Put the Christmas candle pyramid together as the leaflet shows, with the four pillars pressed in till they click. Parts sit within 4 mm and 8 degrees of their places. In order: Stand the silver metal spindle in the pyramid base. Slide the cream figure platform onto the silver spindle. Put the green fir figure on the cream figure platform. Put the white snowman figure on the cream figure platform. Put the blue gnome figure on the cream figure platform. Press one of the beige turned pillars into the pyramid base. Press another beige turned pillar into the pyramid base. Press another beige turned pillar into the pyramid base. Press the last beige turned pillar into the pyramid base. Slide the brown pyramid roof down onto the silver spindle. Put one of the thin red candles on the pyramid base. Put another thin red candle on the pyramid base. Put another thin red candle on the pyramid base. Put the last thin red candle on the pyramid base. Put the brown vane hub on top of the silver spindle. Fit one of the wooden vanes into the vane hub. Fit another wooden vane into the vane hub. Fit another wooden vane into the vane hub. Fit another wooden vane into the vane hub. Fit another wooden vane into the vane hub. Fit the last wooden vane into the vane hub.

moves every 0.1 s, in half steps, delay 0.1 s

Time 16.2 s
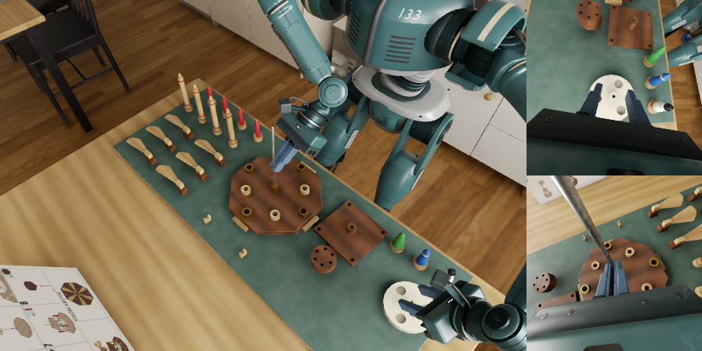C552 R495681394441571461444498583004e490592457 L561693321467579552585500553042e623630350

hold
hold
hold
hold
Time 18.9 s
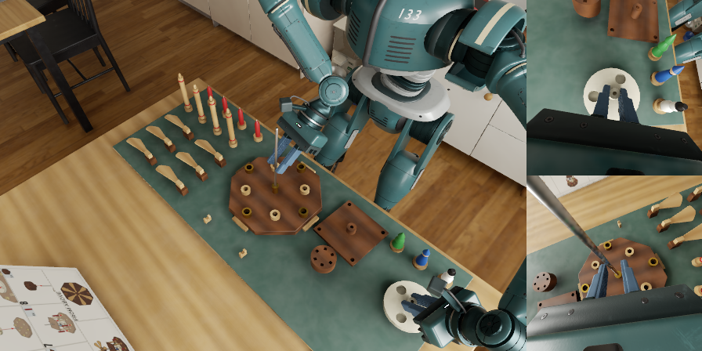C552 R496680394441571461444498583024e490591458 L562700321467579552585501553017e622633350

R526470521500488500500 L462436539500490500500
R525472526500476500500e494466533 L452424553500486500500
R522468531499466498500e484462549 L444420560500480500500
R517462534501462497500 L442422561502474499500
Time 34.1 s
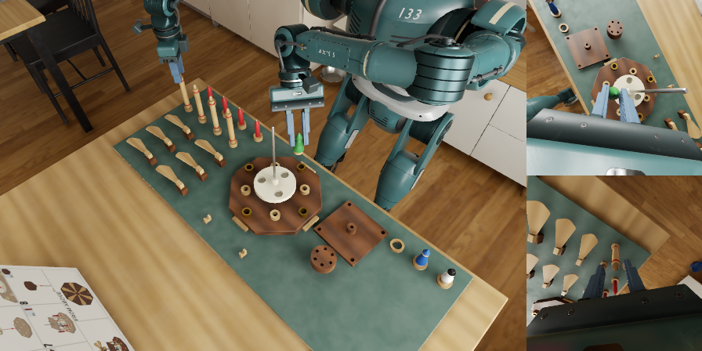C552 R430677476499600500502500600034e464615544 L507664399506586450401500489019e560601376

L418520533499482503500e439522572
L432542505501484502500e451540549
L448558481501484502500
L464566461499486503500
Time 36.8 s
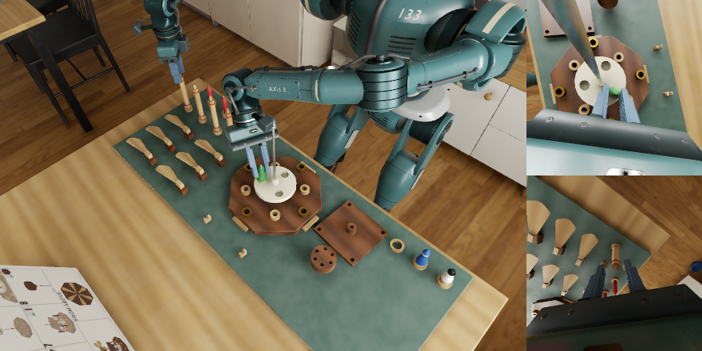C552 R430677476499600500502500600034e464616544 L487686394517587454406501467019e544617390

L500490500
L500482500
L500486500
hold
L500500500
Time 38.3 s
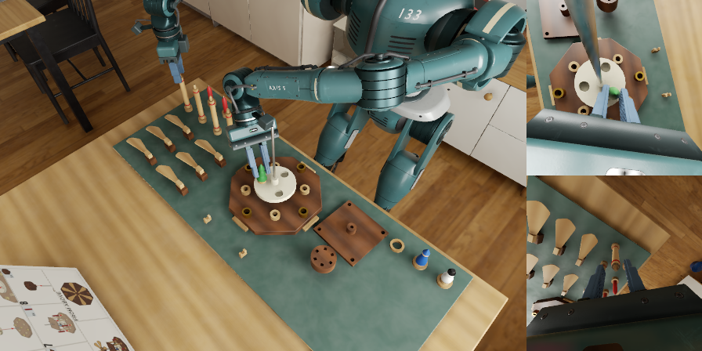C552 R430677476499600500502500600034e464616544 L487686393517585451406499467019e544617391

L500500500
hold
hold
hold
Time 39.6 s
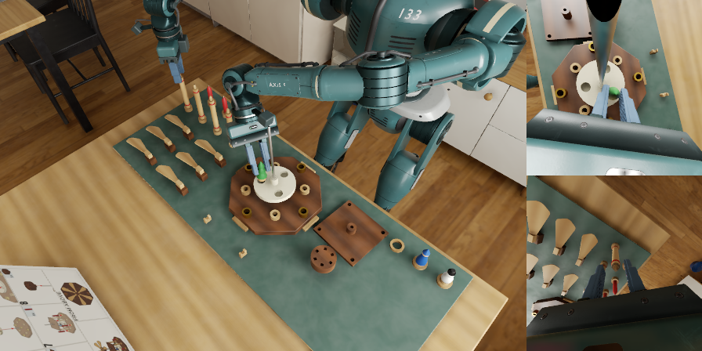C552 R430677476499600500502500600034e464616544 L487683393517586451406500467019e544616391

L499502503
L496504506501500497500
L494506506503500495500
L497508503
L498508501
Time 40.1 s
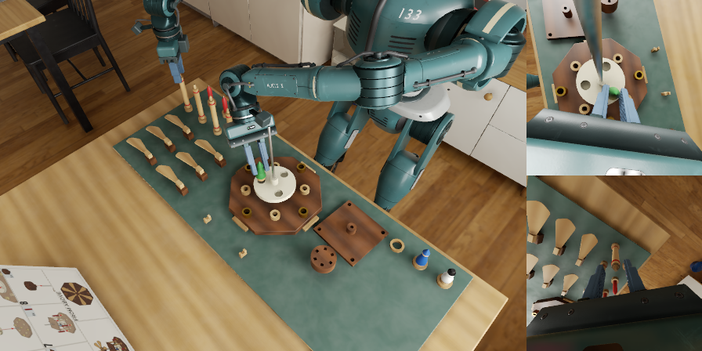C552 R430677476499600500502500600034e464616544 L487684394519586452406502467019e543618392

L500510500
L500510500
L500510500
L500508500
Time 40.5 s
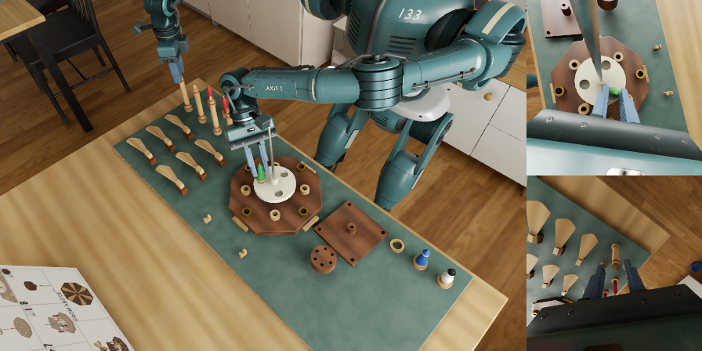C552 R430677476499600500502500600034e464616544 L487686394519586452406502467019e543619392

L500506500
L500504500
hold
hold
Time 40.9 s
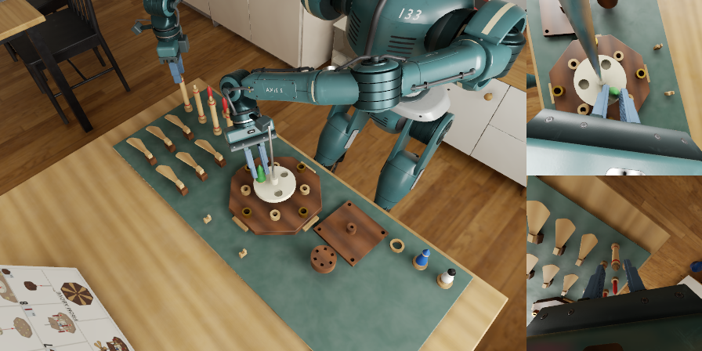C552 R430677476499600500502500600034e464616544 L487687394519586452406502467019e543620392

hold
L500500500500500500514
hold
hold
hold
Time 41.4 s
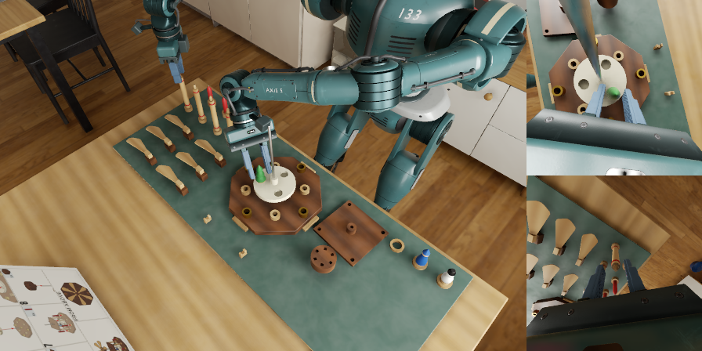C552 R430677476499600500502500600034e464616544 L487687394519586452406502467033e542620392

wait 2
L497492505
L495480510
L493466519
L493458525
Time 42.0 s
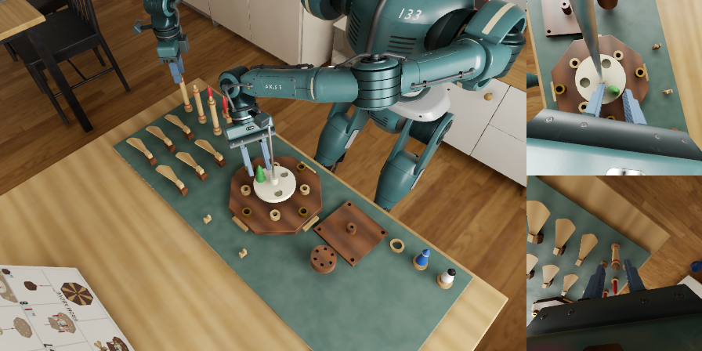C552 R430677476499600500502500600034e464616544 L486683396519586452406502467033e542618394

L505458528500506500500
L523464526500514500500e511462490
L552470517500520500500
L578472508500526500500
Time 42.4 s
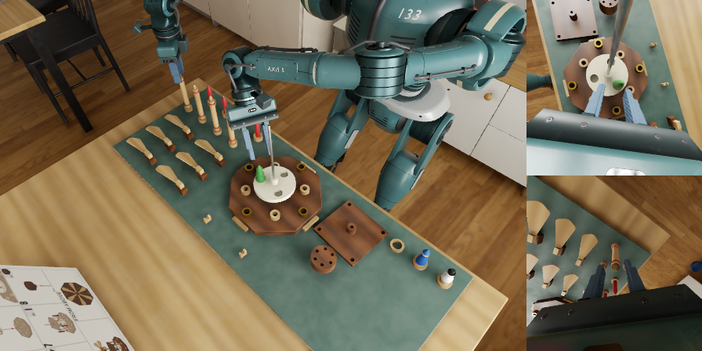C552 R430677476499600500502500600034e464616544 L489676401515586451404502473033e543613394

L591478490501530502500
L596482471500530500510
L593486455502530499500e583464425
L587488445502530499500
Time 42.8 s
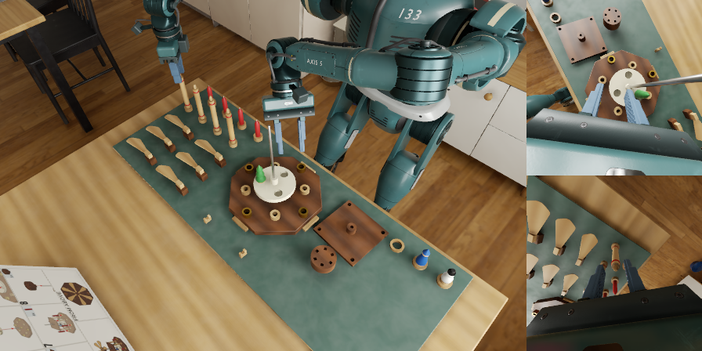C552 R430677476499600500502500600034e464616544 L509672397502586449400501497043e560602376

L584492435500530500500
L579496431500530500500
L575498427500530500500
L573498426500530500500e626500449
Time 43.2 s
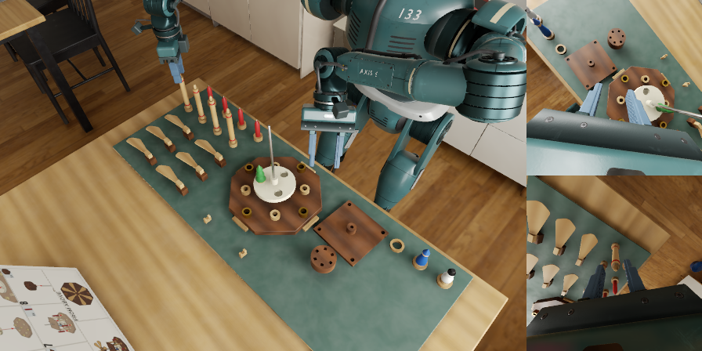C552 R430677476499600500502500600034e464616544 L526670383490586450402500519043e582600361

L570500423500530500500e636506458
L568502424500530500500e645522466
L565506422500530500500e648534477
L565508420500530500500e653542493
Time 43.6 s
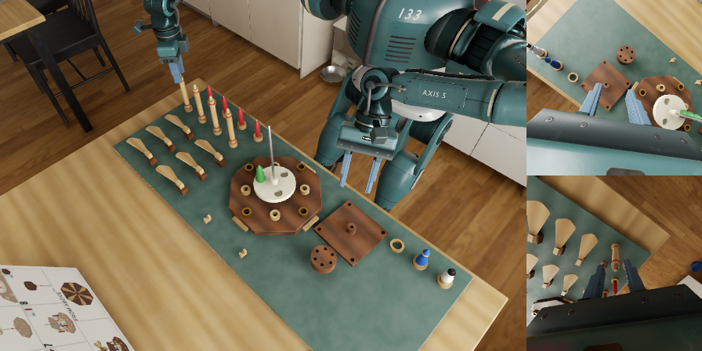C552 R430677476499600500502500600034e464615544 L541671367479586453409500541043e613604354

L565510420500530500500
L565512420500530500500
L565516420500530500500
L563522423500532500500
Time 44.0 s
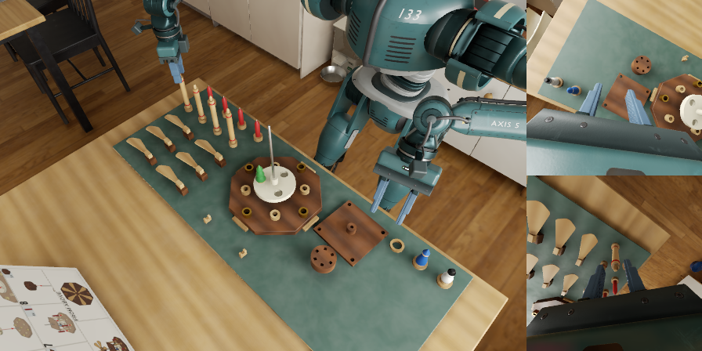C552 R430677476499600500502500600034e464616544 L552673352471586458418500557043e637613355

L567528426499532498500
L570534429499530498500
L571542439500530500500
L573552451500532500500
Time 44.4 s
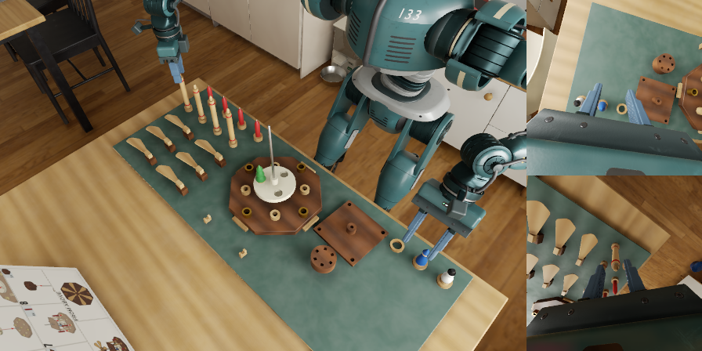C552 R430677476499600500502500600034e464616544 L566679337463586466433500574043e659628366

L567558474498530501500
L558560492498526501500
L541548504500518500500
L525532507499512498500
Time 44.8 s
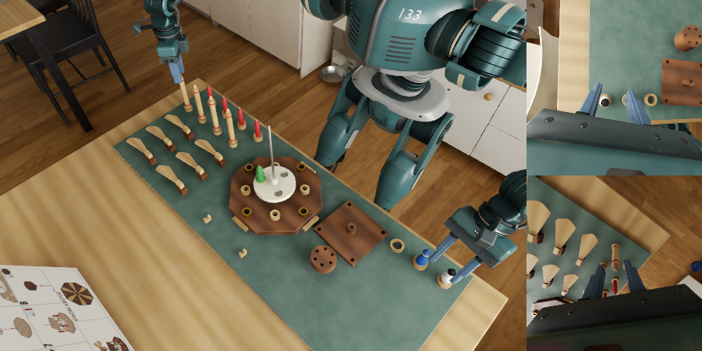C552 R430677476499600500502500600034e464616544 L581693333456586475450499586043e672637379

L513516506499506498500
hold
hold
hold
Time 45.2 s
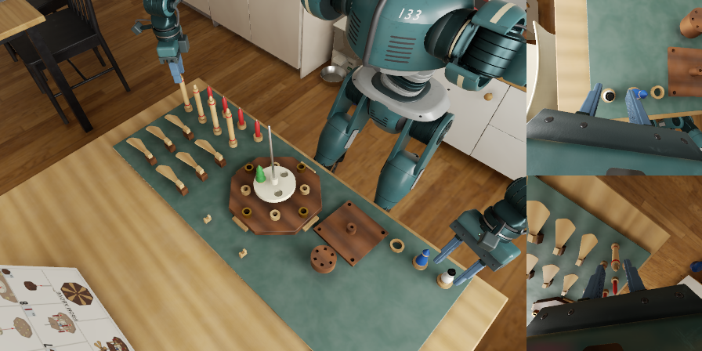C552 R430677476499600500502500600034e464616544 L582695334456586476452500588043e673638381

L503510497
L507524496500502500500e502490499
L509536495e499488496
L505540496e495486491
L503532497e495488491
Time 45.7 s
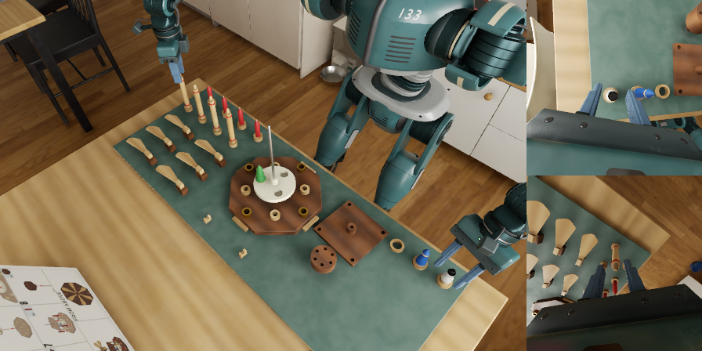C552 R430677476499600500502500600034e464616544 L583699333456586476453500588043e673636380

L501520497e498490494
L500508500e499498498
Le500500500
hold
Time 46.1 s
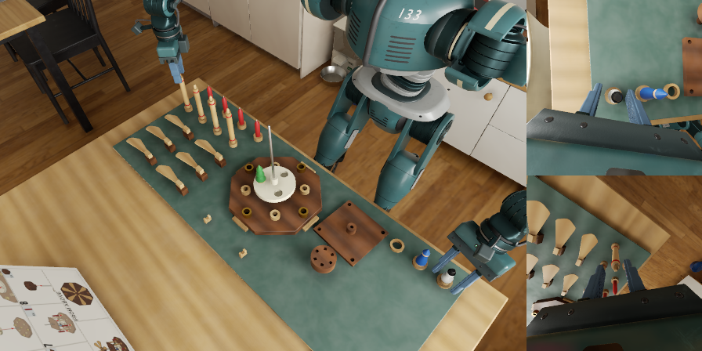C552 R430677476499600500502500600034e464616544 L584704332456586476453500588043e672635379

L500500500500500500460
L500500500498500501460
L500500500500500500460
L500500500500500500500
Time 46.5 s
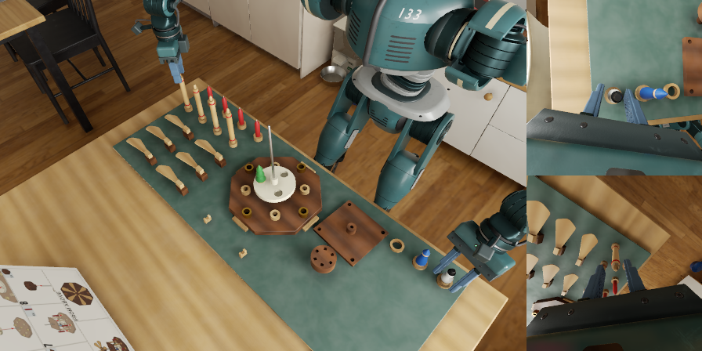C552 R430677476499600500502500600034e464615544 L584704333455586476453501588027e672635379

hold
hold
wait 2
L500494500
L500486500
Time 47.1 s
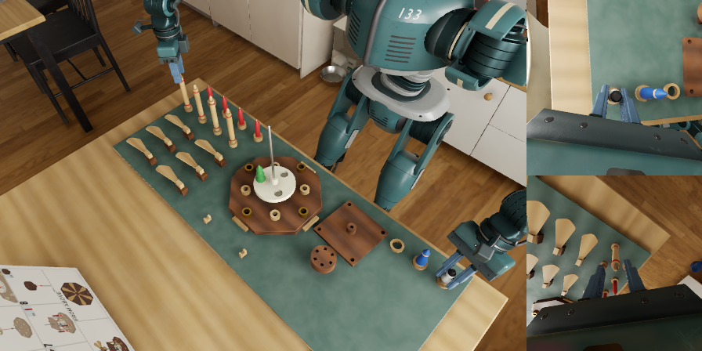C552 R430677476499600500502500600034e464615544 L584704332455586476453501588020e672635379

L500474500
L498466501
L486452502
L468444506500498500500
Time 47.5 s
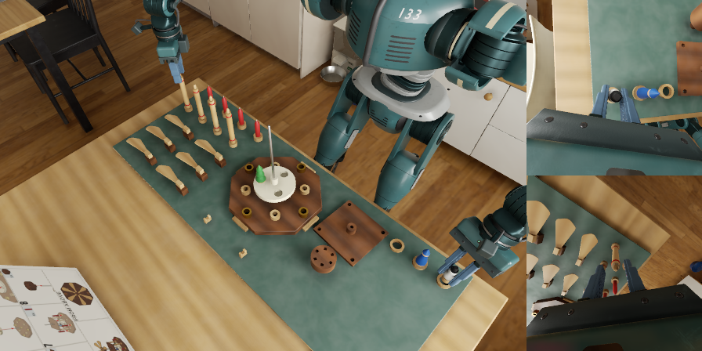C552 R430677476499600500502500600034e464615544 L583699333455586476453501588020e673635380

L443440518
L422444533500496500500
L412452547
L411460556500496500500
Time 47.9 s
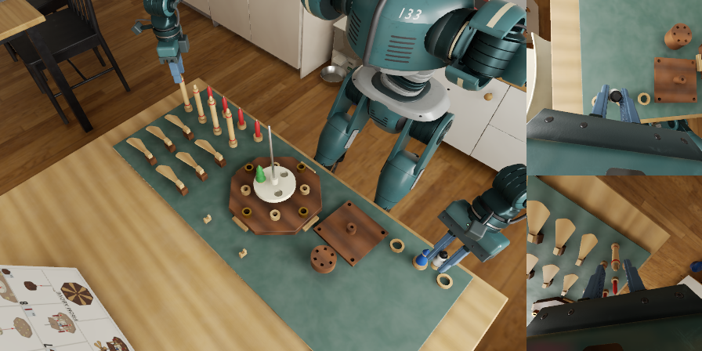C552 R430677476499600500502500600034e464615544 L571686337456586474451501587020e665631371

L411468562
L412474566500498500500
L413480570500498500500e406460444
L414484572501496502500e394454450
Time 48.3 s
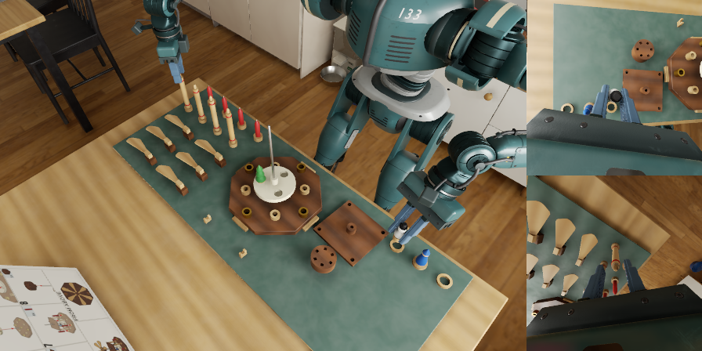C552 R430677476499600500502500600034e464615544 L552679350457586473449501586020e648624359

L416486573501496502500e386456459
L417490575502496499500
L417492575
L416496578500498500500
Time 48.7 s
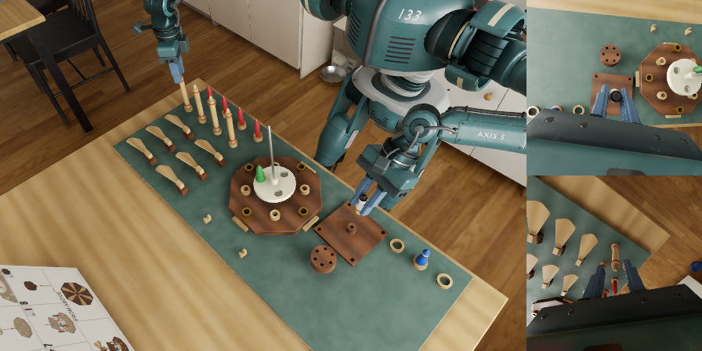C552 R430677476499600500502500600034e464616544 L534676366457586472447501585020e622616351

L418500577501496502500
L420506578e369486511
L420512578501498502500e369488523
L421518576500498500500
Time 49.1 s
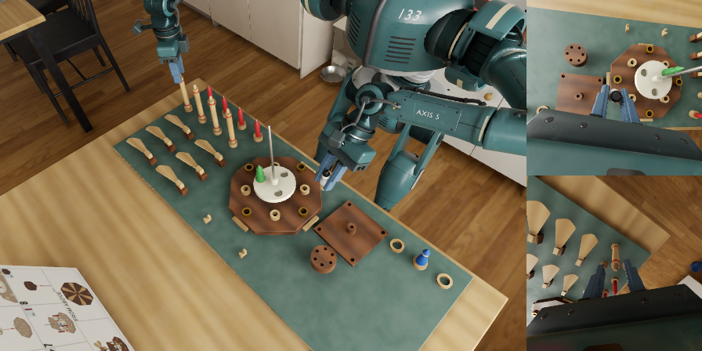C552 R430676476499600500502500600034e464615544 L517677382458586471445501583020e594612353

L426526570500498500500
L432532562
L451532543
L472528524
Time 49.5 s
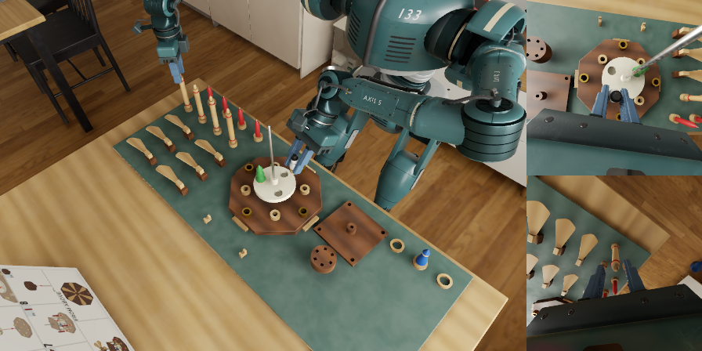C552 R430677476499600500502500600034e464616544 L503682395458586471444501583020e577615359

L490516507
hold
L500500500
hold
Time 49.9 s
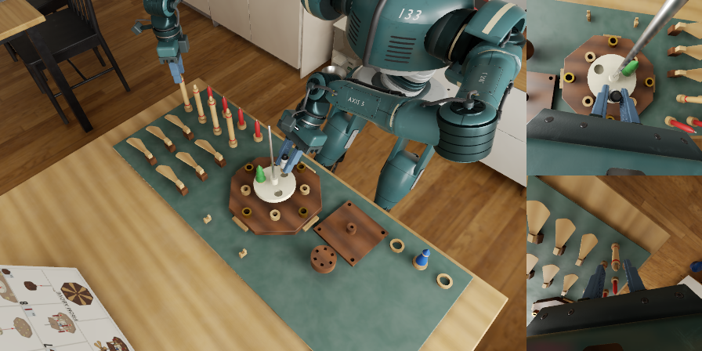C552 R430677476499600500502500600034e464616544 L500685398458586471444501583020e572618361

hold
L500502500497500499500
L501506502495500497500
L499508503493500498500
L499510503
L500512500
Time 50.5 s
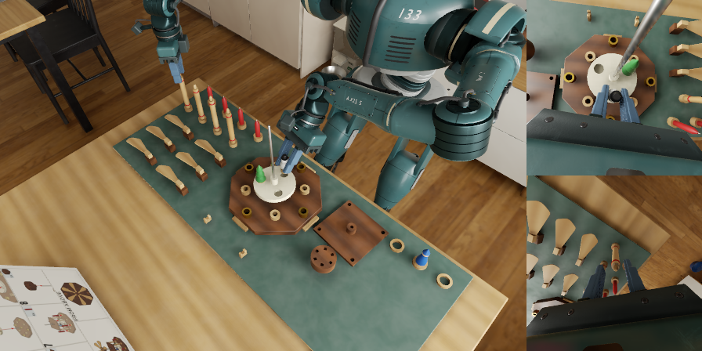C552 R430677476499600500502500600034e464616544 L499686398459585468444504583020e570618362

L501512497
L499510498
L500510500
L500510500e495500504
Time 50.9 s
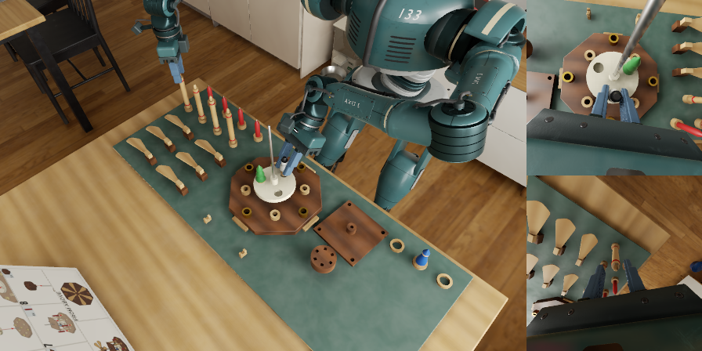C552 R430677476499600500502500600034e464616544 L499689398459585468444504583020e569620362

L500508500
L500504500
hold
L500502500
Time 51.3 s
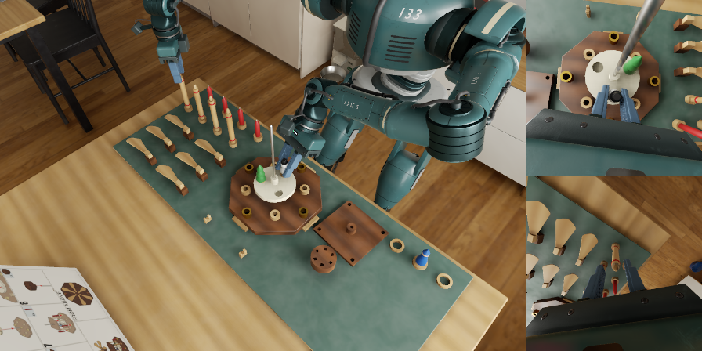C552 R430677476499600500502500600034e464615544 L499690398459585468444504583020e569619363

hold
hold
L500500500500500500513
hold
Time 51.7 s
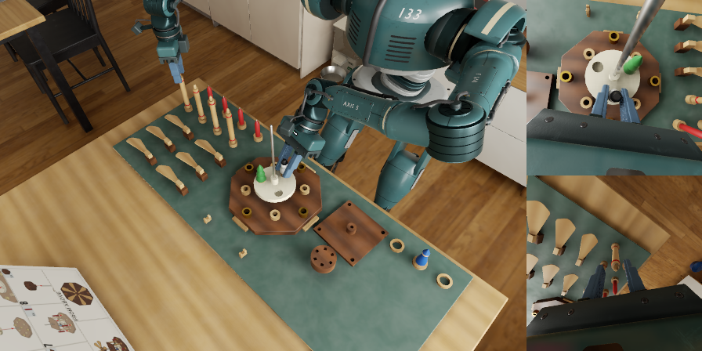C552 R430677476499600500502500600034e464615544 L499691398459585468444504583020e569620363

hold
hold
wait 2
L506490504
L511480507
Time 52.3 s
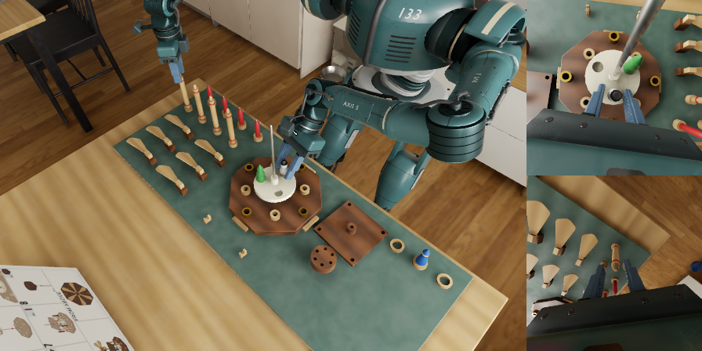C552 R430677476499600500502500600034e464615544 L499691398459585468444504583033e569619363

L516466512
L521456514
L535450510500504500500
L546448500500510500500e545462483
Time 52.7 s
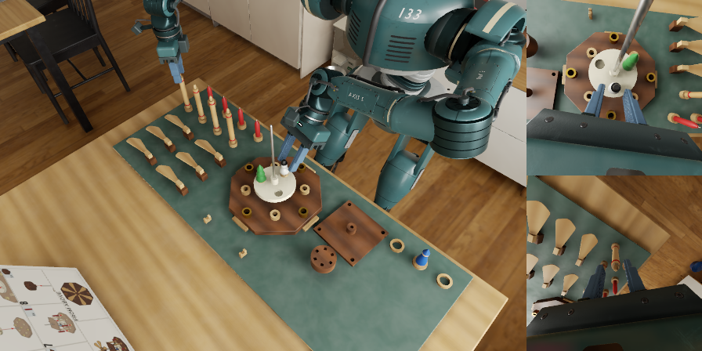C552 R430677476499600500502500600034e464615544 L503684400459585468444504583033e571616362

L557448475500514500500
L562446453500516500500
L565454433502516499500
L565468427502516499507
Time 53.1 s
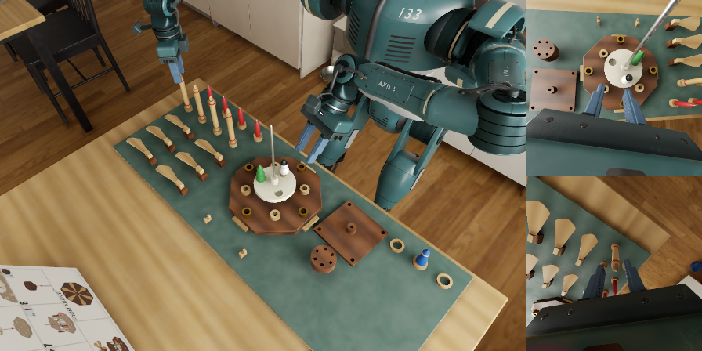C552 R430677476499600500502500600034e464615544 L516672394455585472453504588033e593609354

L567484422502516499500e647510480
L572498422502516499500
L573510428502516499500
L576520429502516499500
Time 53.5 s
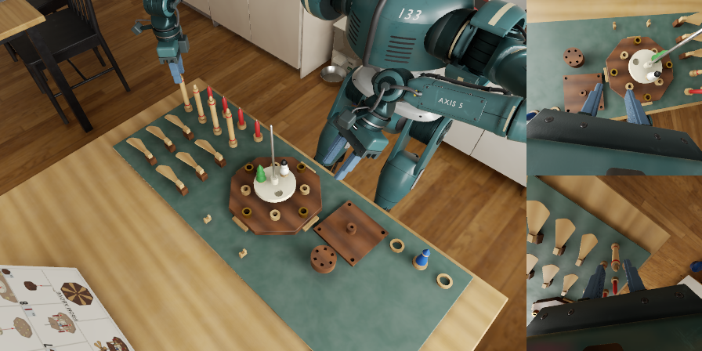C552 R430677476499600500502500600034e464616544 L528669380453586478462503593040e616612352

L577526431500518500500
L577530433500518500500
L578534437501516497500
L578536437501516497500
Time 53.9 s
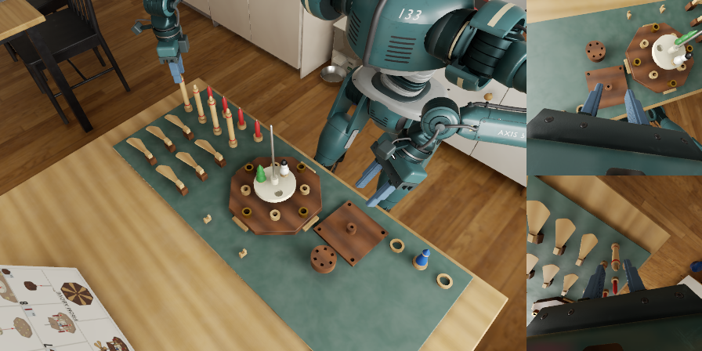C552 R430677476499600500502500600034e464616544 L546675364450586486476501597040e650625360

L578540441500516500500
L576540442500516500500
L568538451502516499500
L557532456502514499500
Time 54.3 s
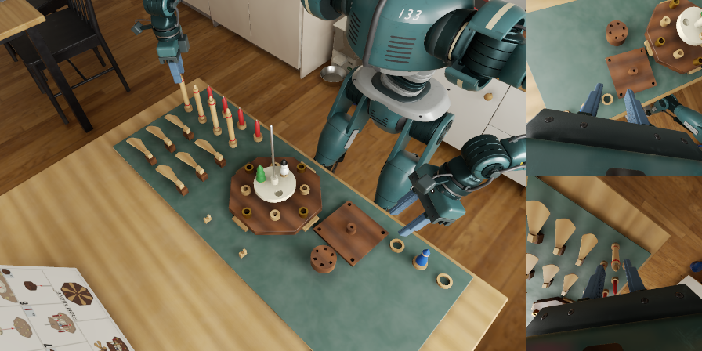C552 R430677476499600500502500600034e464616544 L561682354450586492485501599040e662630368

L548526466499510498500
L536520474499508498500
L520512485
hold
